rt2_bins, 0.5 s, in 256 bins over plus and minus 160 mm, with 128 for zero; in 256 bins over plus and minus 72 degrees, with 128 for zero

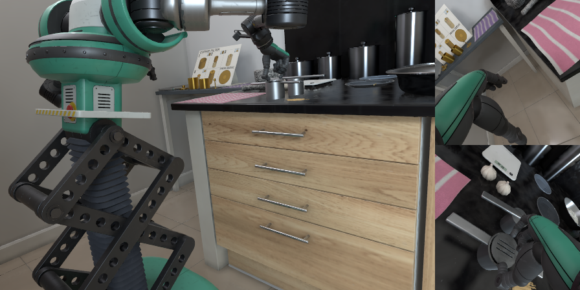R 600 -161 884, -1 -1 -100, 99 -11 0, 34, tips 16 14 109, 15 80 109, 6 45 65, -10 42 57, -21 41 52. L 431 417 937, 0 0 -100, -100 0 0, 96, tips 15 12 123, 21 -106 124, 4 -106 125, -13 -107 122, -28 -104 102. Base. Camera -387 -826 955, 68 69 -24, 69 -72 -11

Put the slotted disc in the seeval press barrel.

0 128 128 126 128 128 128 176 128 124 129 127 132 129 128 128 128 128 128 128 128 128 128 128 128 128 128 128 128 0 128 128 128 128 128 128 128 128 128 128 128 128 128 128 128 128 128 128
